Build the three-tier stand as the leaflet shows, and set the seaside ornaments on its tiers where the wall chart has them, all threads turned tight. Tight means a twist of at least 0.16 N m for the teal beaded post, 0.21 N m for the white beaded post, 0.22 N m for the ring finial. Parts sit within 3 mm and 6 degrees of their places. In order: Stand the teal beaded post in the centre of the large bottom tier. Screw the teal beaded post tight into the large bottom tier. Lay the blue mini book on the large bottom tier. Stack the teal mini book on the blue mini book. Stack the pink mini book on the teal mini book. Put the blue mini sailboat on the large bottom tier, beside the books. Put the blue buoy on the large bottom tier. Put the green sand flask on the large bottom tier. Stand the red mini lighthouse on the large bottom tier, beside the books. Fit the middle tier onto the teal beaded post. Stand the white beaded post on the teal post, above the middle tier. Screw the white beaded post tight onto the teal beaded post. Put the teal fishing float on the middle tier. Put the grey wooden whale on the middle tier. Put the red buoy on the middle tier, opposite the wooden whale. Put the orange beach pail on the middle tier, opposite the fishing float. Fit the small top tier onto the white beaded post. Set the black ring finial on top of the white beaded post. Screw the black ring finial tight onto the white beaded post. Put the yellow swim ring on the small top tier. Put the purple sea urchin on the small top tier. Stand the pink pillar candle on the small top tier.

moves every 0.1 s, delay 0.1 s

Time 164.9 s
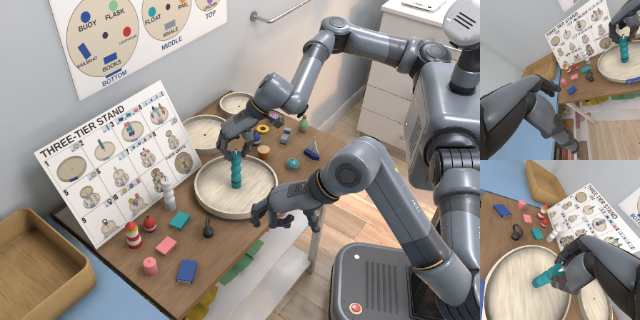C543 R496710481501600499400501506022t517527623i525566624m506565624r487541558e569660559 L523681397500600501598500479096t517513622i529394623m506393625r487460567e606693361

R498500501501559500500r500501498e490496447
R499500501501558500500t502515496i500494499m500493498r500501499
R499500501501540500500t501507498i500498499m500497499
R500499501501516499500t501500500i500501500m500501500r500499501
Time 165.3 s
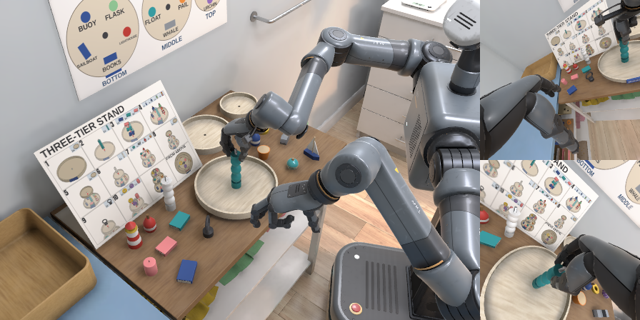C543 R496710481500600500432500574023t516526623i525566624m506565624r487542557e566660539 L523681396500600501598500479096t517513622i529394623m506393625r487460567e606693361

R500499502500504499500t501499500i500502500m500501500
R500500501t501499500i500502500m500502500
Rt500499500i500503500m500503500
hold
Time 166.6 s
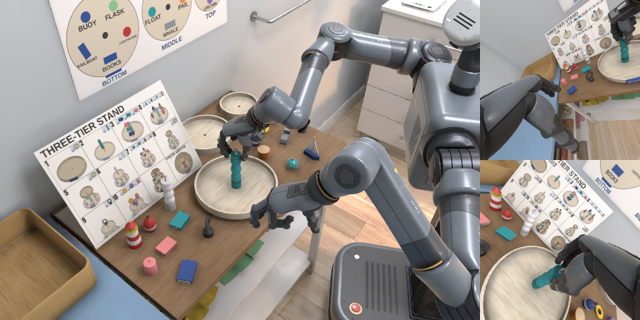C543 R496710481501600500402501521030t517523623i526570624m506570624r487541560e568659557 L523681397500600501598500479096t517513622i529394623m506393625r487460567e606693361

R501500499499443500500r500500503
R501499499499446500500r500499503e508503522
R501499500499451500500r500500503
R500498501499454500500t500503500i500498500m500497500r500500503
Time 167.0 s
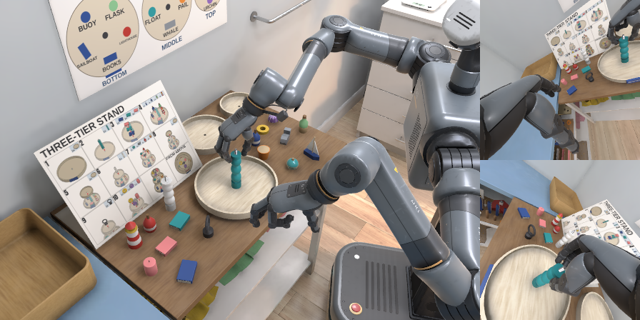C543 R496710481501600501418501442031t517523623i526571624m506571624r487540564e572661567 L522681397500600501598500479096t517513622i529394623m506393625r487460567e606693361

R500499500499454499500t500505500i500496500m500495500
R500499500499454499500
R501500499498464500500t500504500i500501500m500495500r500500501
R501500499499483500500i500499500m500499500
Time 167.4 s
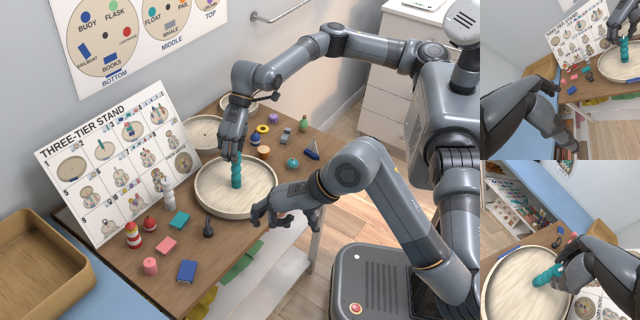C543 R496710481501600500472500404025t517526624i525568624m506567625r487540566e569668561 L522681397500600501598500479096t517513622i529394623m506393625r487460567e606693361

R501500500500496500500t501510497i500496499m500496498r500500498
Rt501516495i499493498m500494497r500500497
R500500500500510500500t501516495i499493498m500493497r500500497
R500500500501529500500t501516495m500492497r500500497
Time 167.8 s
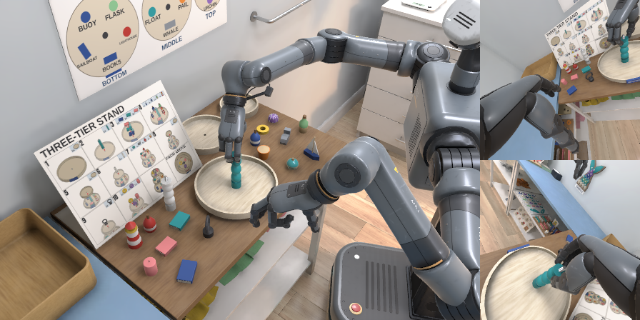C543 R496710481501600499478499402022t517528623i525567624m506566624r487540564e569668561 L522681397500600501598500479096t517513622i529394623m506393625r487460567e606693361

R500499500501541500500r500500497
R500500500500545500500r500500497
R500500500500545500500t502516496r500500497
R499500500500547500500
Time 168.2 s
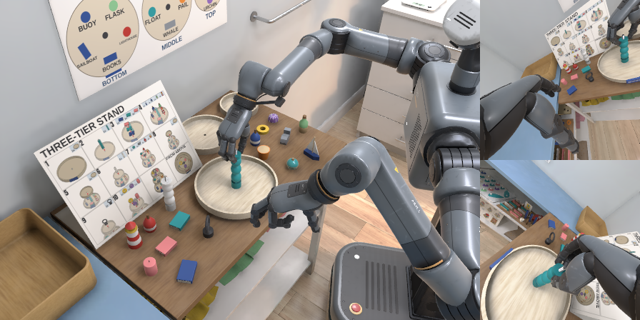C543 R497710481501600500421501438022t516528623i525567624m506566624r487540560e572661567 L523681397500600501598500479096t517513622i529394623m506393625r487460567e606693361

R499500500500552500500r500501497
R499500500500556501500 L500500501
R498500501501558501500e489493461
R498500501501559500500r500501499
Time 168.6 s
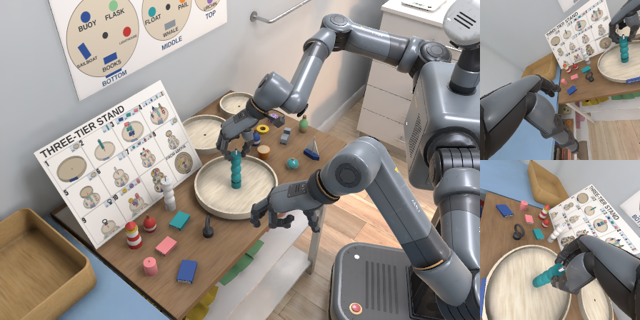C543 R496710481501600500401501515022t517528623i525567624m506566624r487541557e568658557 L523681397500600501598500479096t517513622i529394623m506393625r487460567e606693361

R498500501501559500500e491499444 L499500500
R499500502501552500500t501511497i500496499m500496498
R499500502501530500500t501503500i500499500m500499500
R499500502500510500500t501500500i500501500m500501500r500499501
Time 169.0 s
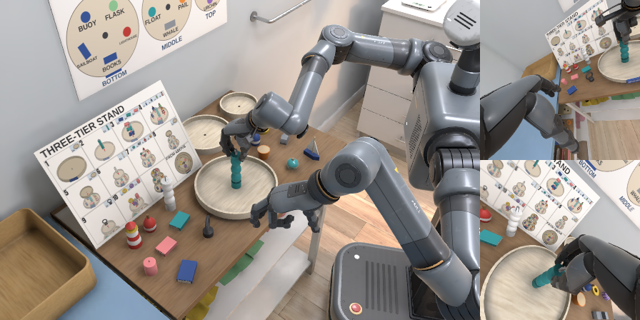C543 R496710481501600500434500575023t516526624i525566624m506566624r487542557e566659537 L522681396500600501598500479096t517513622i529394623m506393625r487460567e606693361

Rt501499500i500502500m500502500
Rt501499499i500503500m500503500
Ri500503500m500503500
R500501499i500501500 L500500499
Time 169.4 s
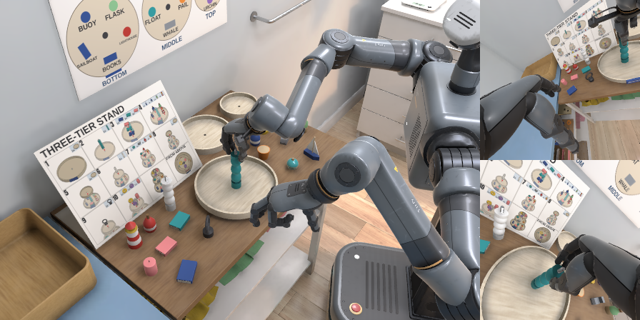C543 R496710481500600500435500576029t517523624i526569624m506568624r487541558e566659537 L522681397500600501598500478096t517513622i529394623m506393625r487460567e606693361

Rt500501500i500499500
R500500500500499500500
R500500500500482500500t500501500
R500500500499458500500e504493544
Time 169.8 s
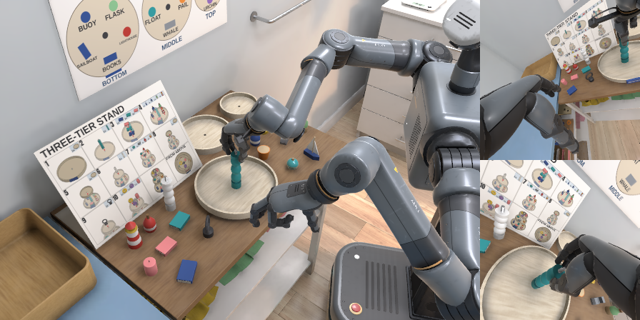C543 R496710481500600500432500573029t517523623i526569624m506569624r487541558e566659540 L522681397500600501598500478096t517513622i529394623m506393625r487460567e606693361

R500500501499445499500
R501499502499441499500 L501499502
R502499501499441500500e512506547
R501500500499442500500
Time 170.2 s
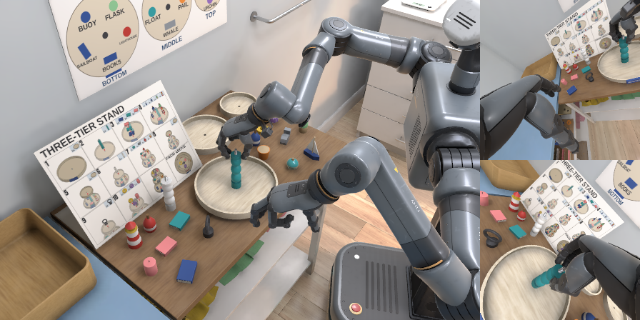C543 R496710481501600500400501490029t517523623i525568624m506569624r487541558e570659561 L523681397500600501598500478096t517513622i529394623m506393625r487460567e606693361

R501500499499446500500t500499500i500501500m500501500r500500502e508502522
R501499500498452500500
R500498500498455500500t500501501i500500501m500499501r500499509
R500500500499456500500t500504501i500497501m500496501
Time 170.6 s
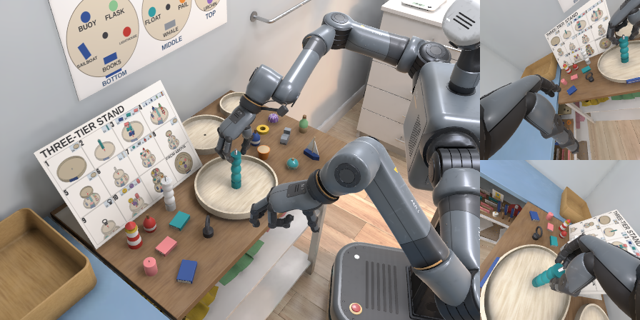C543 R496710481501600500427501431030t517523623i526569624m506570624r487541560e572662567 L523681397500600501598500478096t517513622i529394623m506393625r487460567e606693361

R500500499499456500500t500505500m500495500
R501500499499461500500t500506500i499494500m500494500e490529478
R502500500499478500500t500502499i500498499m500499499
Rt501510498i500496499m500497499r500500498e497512495
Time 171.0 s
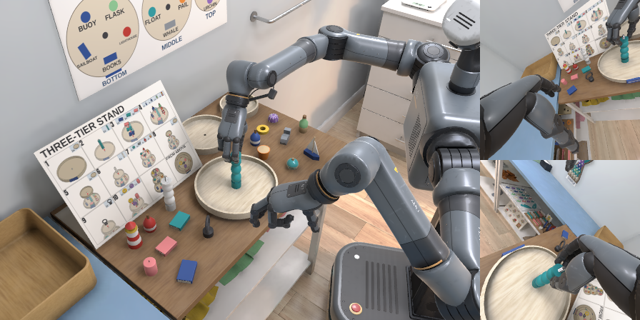C543 R496710481500600499479499402024t517525624i525566625m506566625r487540567e568671560 L522681397500600501598500479096t517513622i529394623m506393625r487460567e606693361

Rt501517495i500494498m500494497r500500497 Le501498499
R500500500500506500500t501515496r500500497
R500500500501524500500t501515496i499492498m500492497r500500497
R500500500501540500500t501516496r500500497
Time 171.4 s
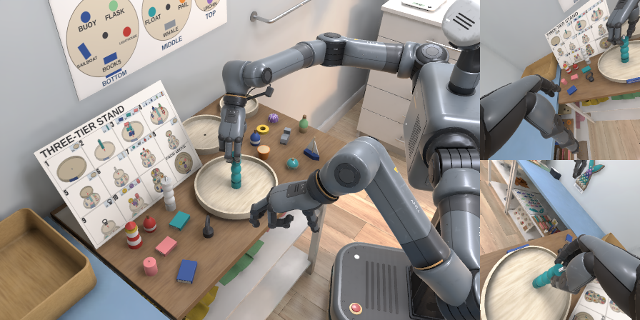C543 R496710481500600499472500404022t517527624i525567625m506566624r487540564e569671563 L522681397500600501598500479096t517513622i529394623m506393625r487460567e607692360

R499500500500547500500t502517495i499491498m500491497r500500497
R499500500500548500500t502518495r500500497
R499500500500548500500r500500497
R499501500500548500500
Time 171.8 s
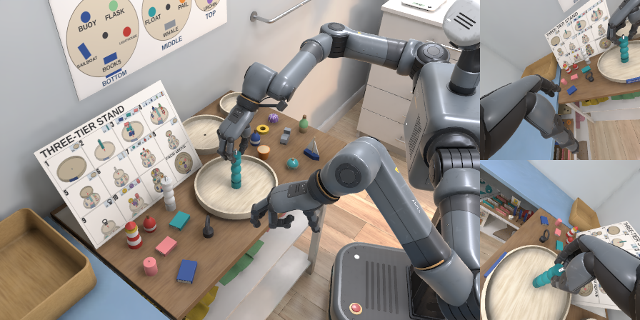C543 R497710481501600500417501444022t517528624i525566625m506566624r487540560e571666567 L523681397500600501598500479096t517513622i529394623m506393625r487460567e607692360

R499500501500549501500r500501498
R499500502500549501500 L499500501
R498500502501549500500
R499500501501542500500t506519494r500501499
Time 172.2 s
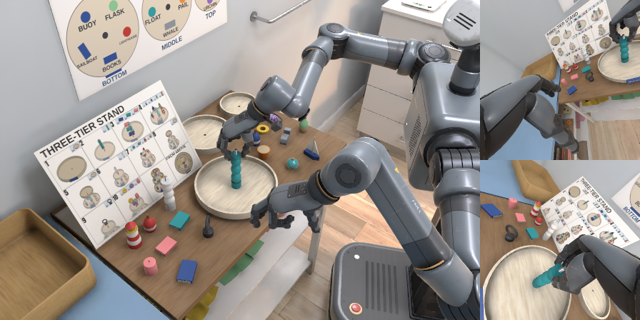C543 R496710481501600500403501523020t513527623i525566625m506563624r487541558e567665556 L522681397500600501598500479096t517513622i529394623m506393625r487460567e607692360

R499500499500524500500i499491497m500496498 L500500500
R499500497t509519495r500501499 L500500499
R499500498500501500500
hold
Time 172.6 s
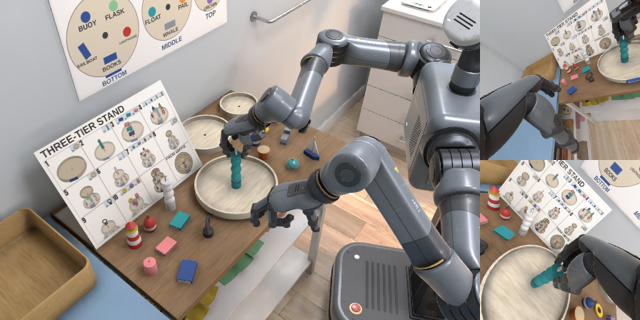C543 R496710482500600500410500543019t512528623i525566625m506561623r486542557e566665550 L523681397500600501598500478096t517513622i529394623m506393625r487460567e606692360

Rt507512497i499494498m500499500
R498499497t501503499i500498499m500500501
Rt499499500i500501500m500501500
Rt500499500m500502500
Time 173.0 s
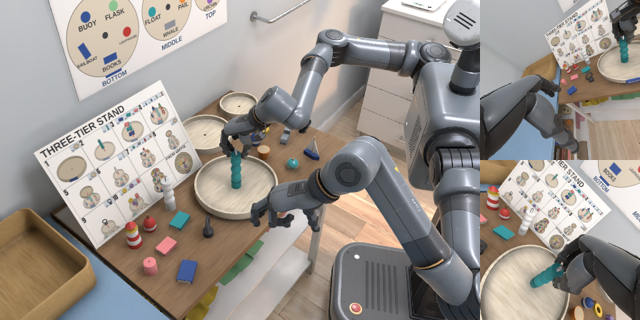C543 R496710482500600501410500543021t511526623i525566624m506561623r486542557e566665550 L523681397500600501598500478096t517513622i529394623m506393625r487460567e607692360

R499499498499492499500t501499500i500503500m500503500
R500500498499470499500t501499500i500503500m500503500e505500525
R501501499499450499500t503497500i500504500m500506500r500499503
R502501501499442500500t505497500m500507500r500499505e512506541
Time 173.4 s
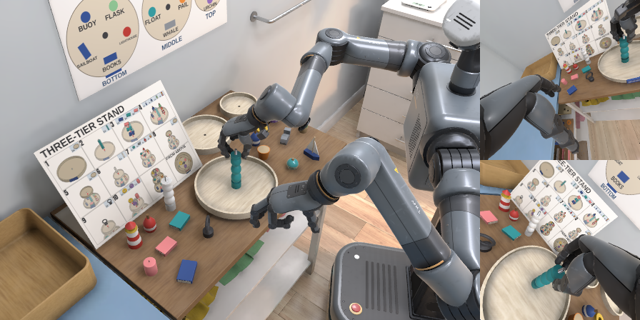C543 R496710481501600500401501515027t511523623i526569624m506565623r486542557e568665559 L522681396500600501598500479096t517513622i529394623m506393625r487460567e607692360

R501500501499448500500t505506500i500497500m500503501r500498510 L500500502
R500499500499470500500t503506500m500502501
R500499499498490500500i500496500m500502501
R500499499499498500500i500499500m500500501r500500501
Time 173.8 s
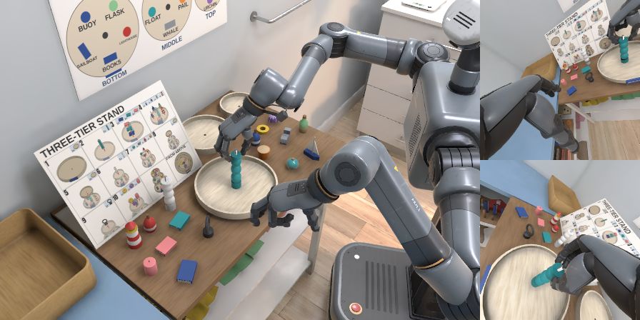C543 R496710481500600500410500457028t516525624i525568625m506571624r487540567e571667567 L522681397500600501598500479096t517513622i529394623m506393625r487460567e607692360

Rt502514496i500495498m500494498r500500498
Rt503525492i499489497m500488496r500500497
R500500499499503500500t504530489i499486496m500487495r500500497 L500500499
R500500498500513500500i499485496r500500497
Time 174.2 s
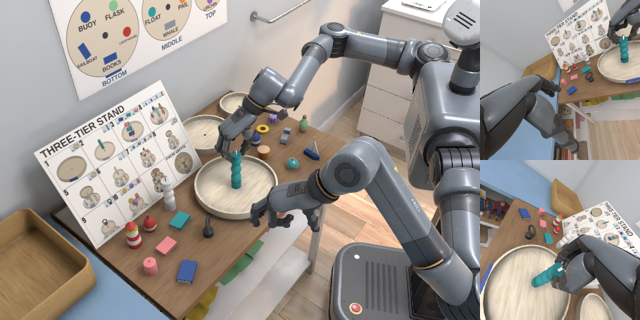C543 R496710481500600500410500457021t516528623i525568624m506565623r487540565e571667567 L523681397500600501598500478096t517513622i529394623m506393625r487460567e607692360

R499501498500521500500t505529489i499484495m500491497r500500497 L500500499
R499501499500525500500r500500497e496493488
R499500500500526500500t508529489i499486496r500500497
R498501500500526500500t510529489r500500497
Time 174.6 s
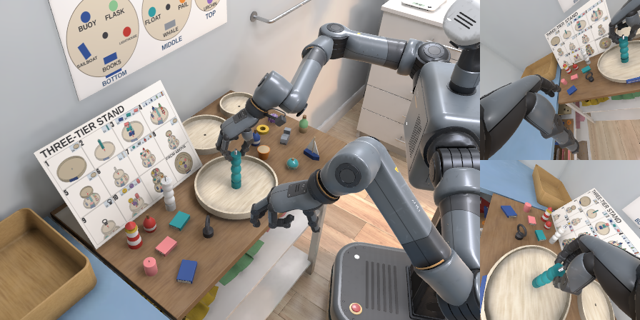C543 R496710481501600499400500491020t511529622i525566624m506565623r487540560e569665562 L523681397500600501598500479096t517513622i529394623m506393625r487460567e607692360

R498501501501526500500
R499501501501527500500t512529489r500501498
R499500499500523500500
R499500498500513500500t513529489i499485495r500501499
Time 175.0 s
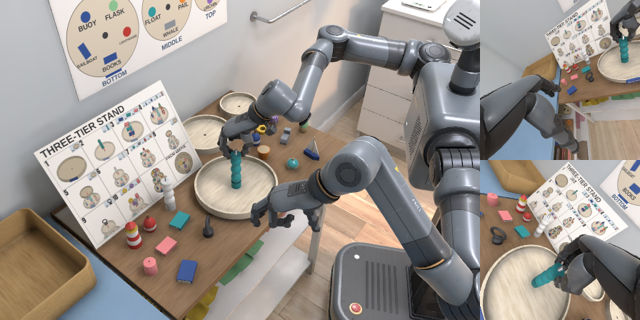C543 R496710482501600499404501528017t510530622i525566624m506561622r487541558e567665555 L523681397500600501598500478096t517513622i529394623m506393625r487460567e607692360

hold
Rt514528489m500495498r500501499
R498500498500501500500
Rt510519494i499490497m500497499
R497499497t502504500i500497500m500499500
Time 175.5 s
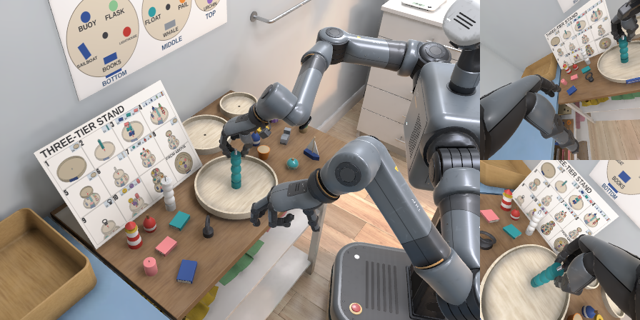C543 R496710482501600500405501532017t510530622i525567624m506561622r486542557e567665554 L523681397500600501598500478096t517513622i529394623m506393625r487460567e606692360

R497498497500500501500t500499500i500501500m500501500r500499501
Rt500499500m500502500
R499499497500492500500t501500500i500503500m500503500
R500499498500470500500t502500500i500503500m500503500e506499523
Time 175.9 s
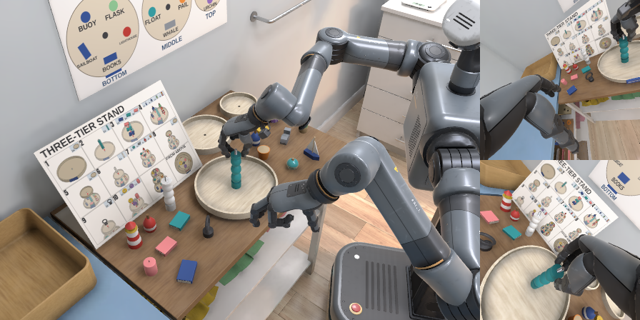C543 R496710481500600500402500521024t508525623i525569624m506564622r487541557e567665554 L523681397500600501598500479096t517513622i529394623m506393625r487460567e607692360

R500500499500451500500t504496500i500504500m500506501r500500502
R501500501499444500500t507496500i500502500m500507501r500499505 L500499502
R500499502499449500500t507501501i500497500m500504502r500499509e509501524
R500499501499469500500t505500501m500503502
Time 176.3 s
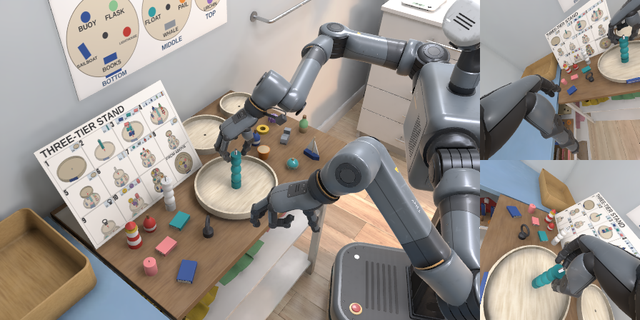C543 R496710481500600500411500454032t515522623i526570624m506571624r487540563e571666567 L522681397500600501598500479096t517513622i529394623m506393625r487460567e607692360

R500498500i500496500m500502501 L500501499
Rt500499500i500496500
R500499500t500502500i500501500m500499500
Rt501514497i500495499m500492498r500500498
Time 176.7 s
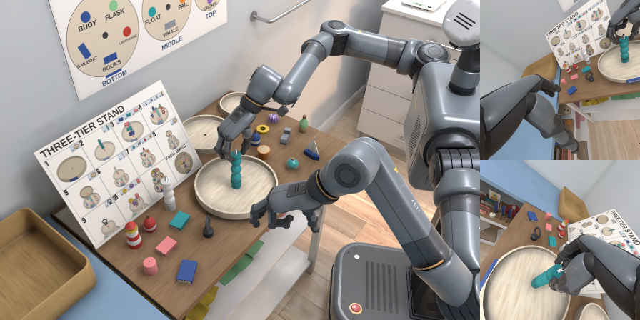C543 R496710481500600500416500446029t517524624i525568625m506571625r487540567e571666568 L522681397500600501598500479096t517513622i529394623m506393625r487460567e607692360

R500500500t502526493i499489497m500487496r500500497
Rt502525492i499488496m500488496r500500497
R499500500500502501500t502525491i499486495r500500497
R499500499500512500500t503527490i499485495m500492497r500500497 L500500499
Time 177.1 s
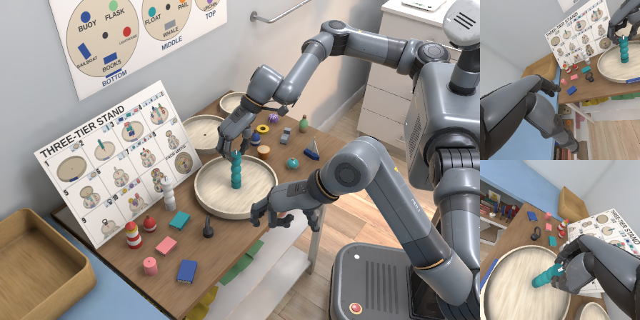C543 R496710481500600499414500449021t516528623i525567624m506565623r487540563e571666568 L522681397500600501598500478096t517513622i529394623m506393625r487460567e607692360

R499501499500522500500r500500497e497493492
R498501500500526500500r500500497
R498501500500527500500t507527490r500500497
R498501501500528500500
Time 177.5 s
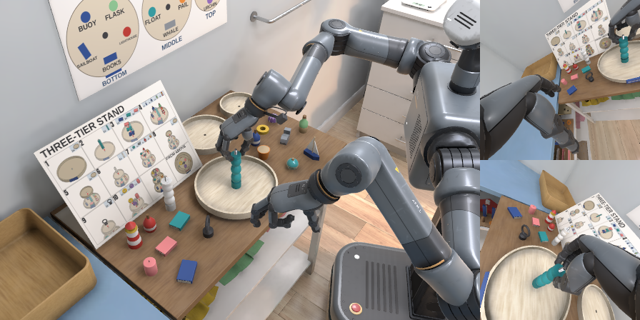C543 R496710480500600499402500479020t510528623i525565624m506566623r487540559e570664564 L523681397500600501598500479096t517513622i529394623m506393625r487460567e607692360

R498501501501526500500t512527490i499488496m500490496r500501498
R498501500501516500500
Rt514527490i499487496m500492497r500501499
R499500499500502501500
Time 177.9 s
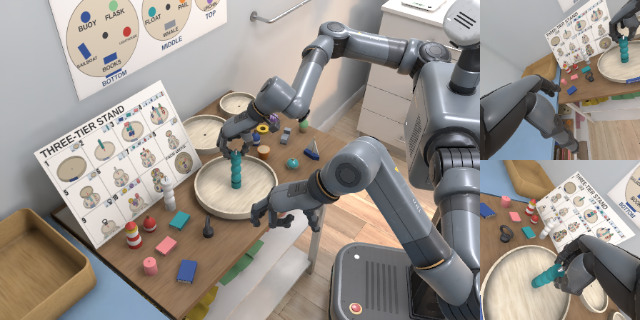C543 R496710481500600500400500503019t511528622i525566624m506562622r487541557e569663560 L523681397500600501598500478096t517513622i529394623m506393625r487460567e607692360

Rt514527490i499486496m500495498r500501499
hold
R498500498500499500500t510520494i499489497m500497499
R498500498500494500500t502506499i500497499m500499500
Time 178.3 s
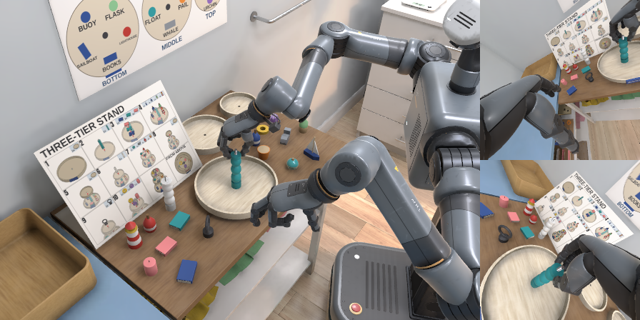C543 R496710482500600500400500501020t513528623i525566624m506562622r486542557e569663560 L523681397500600501598500478096t517513622i529394623m506393625r487460567e607692360

R498499498500491500500t499500500i500501500m500501500r500499501
R498499498500494500500t499499500i500501500m500502500
Rt500499499i500502500m500503500
Rt501500499i500503500m500503500
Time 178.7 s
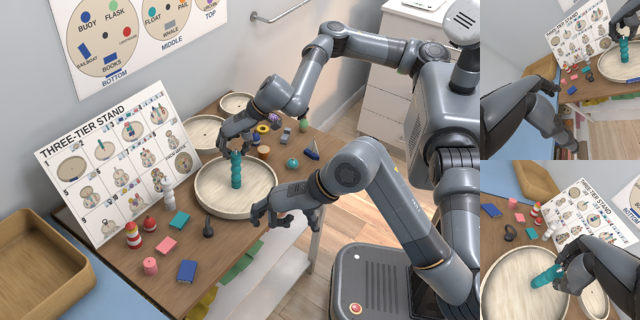C543 R496710481500600500400500494025t511524623i525568624m506564622r487541557e569664561 L523681397500600501598500479096t517513622i529394623m506393625r487460567e607692360

Rt502495500i501506500m500507501r500500502
Rt505494500m500507501r500499505 L500500501
R500500501t506495501m500506502r500499505
Rt504498501r500499506
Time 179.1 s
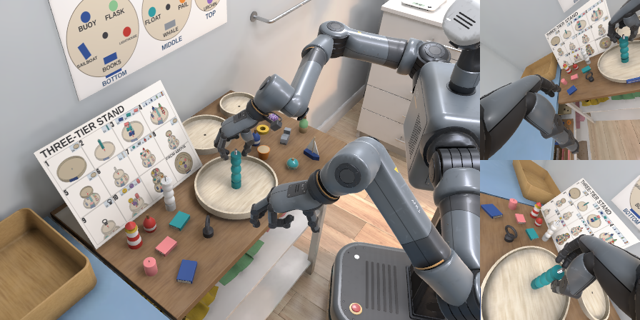C543 R496710481500600500400500494037t515519623i526573624m506572623r487540562e569664561 L523681397500600501598500479096t517513622i529394623m506393625r487460567e607692360

Rt501501501m500502501 Le490512505
Rr500500503 Le480523511
R500500500t500501500m500501500 Le476525514
Le476524516
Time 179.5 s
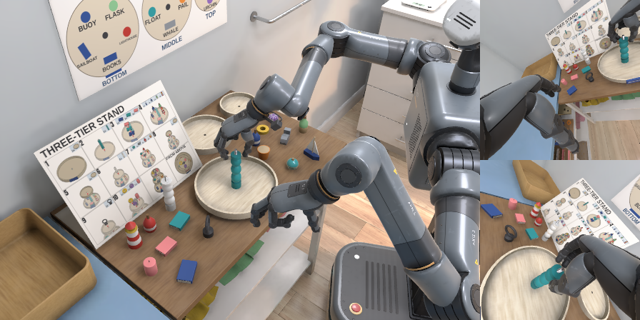C543 R496710481500600500400500494037t517519624i526574624m506574624r487540566e569664561 L522681397500600501598500478096t517513622i529394623m506393625r487460567e600700364

Rr500500501 L500500500e474523519
Le475521520
R500500499 L501500500e482514515
Le492506507
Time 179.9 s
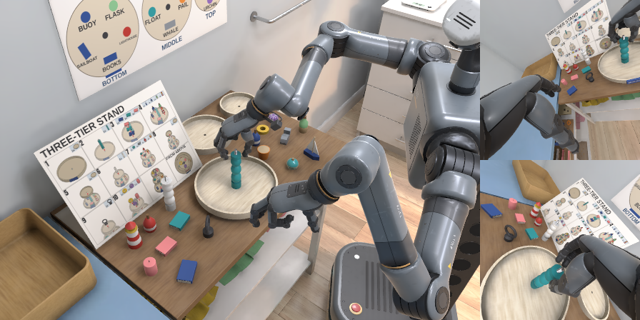C543 R496710481500600500400500494038t517519624i526574624m506574624r487540567e569664561 L522681397500600501598500478096t517513622i529394623m506393625r487460567e590709372

hold
hold
hold
R500487500 L488510503501490500500t500499500i500501500m500501500e511495492
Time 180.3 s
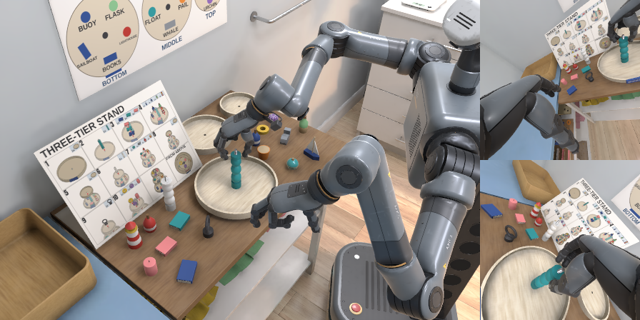C543 R496710481500600500400500494038t517519624i526574624m506574624r487540567e569664561 L523681397500600500598500478096t517513622i529394623m506393625r487460567e590709372

R501476502500499500500t500498500i500503500m500503500 L475521505502480501500t500494502i499506501m500507500e520488485
R504478510500496500500 L469528506502475502500t500488502i499511501m500512500e521482483
R507487521500492500500t500498500 L466531508503472503500t500486501i499513501m500512500e510484489
R509495532500487500500e516498535 L464532509503471503500t500490500i499505500m500505500
